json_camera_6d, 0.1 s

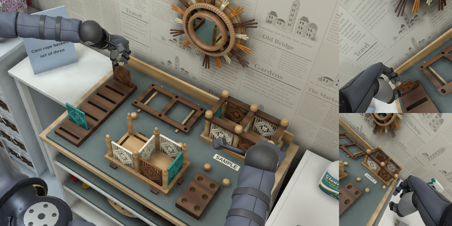R 226 149 1077, -1 64 77, 46 -68 57, 9, tips 15 30 124, 15 64 125, 6 44 74, -10 40 66, -21 39 59. L -173 -179 1456, -1 64 76, -56 63 -54, 20, tips 15 -29 124, 23 -64 126, 7 -64 125, -10 -40 66, -21 -39 60. Base. Camera 1931, 1 -65 -76
{"right": {"position": [0.226, 0.149, 1.077], "rotation": [-0.888, -0.356, 0.290, 0.459, -0.678, 0.574], "gripper": 0.009, "thumb": [0.015, 0.030, 0.124], "index": [0.015, 0.064, 0.125], "middle": [0.006, 0.044, 0.074], "ring": [-0.010, 0.040, 0.066], "little": [-0.021, 0.039, 0.059]}, "left": {"position": [-0.173, -0.179, 1.456], "rotation": [0.829, 0.435, -0.351, -0.559, 0.629, -0.541], "gripper": 0.020, "thumb": [0.015, -0.029, 0.124], "index": [0.023, -0.064, 0.126], "middle": [0.007, -0.064, 0.125], "ring": [-0.010, -0.040, 0.066], "little": [-0.021, -0.039, 0.060]}, "base": [0.000, 0.000, 0.000]}

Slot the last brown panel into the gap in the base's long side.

{"right": {"position": [0.226, 0.149, 1.077], "rotation": [-0.888, -0.356, 0.290, 0.459, -0.678, 0.574], "gripper": 0.009, "thumb": [0.015, 0.030, 0.124], "index": [0.015, 0.063, 0.125], "middle": [0.006, 0.043, 0.074], "ring": [-0.010, 0.040, 0.066], "little": [-0.021, 0.039, 0.059]}, "left": {"position": [-0.173, -0.171, 1.465], "rotation": [0.829, 0.427, -0.361, -0.559, 0.629, -0.540], "gripper": 0.021, "thumb": [0.015, -0.029, 0.124], "index": [0.023, -0.064, 0.126], "middle": [0.007, -0.064, 0.125], "ring": [-0.010, -0.040, 0.066], "little": [-0.021, -0.039, 0.060]}, "base": [0.000, 0.000, 0.000]}
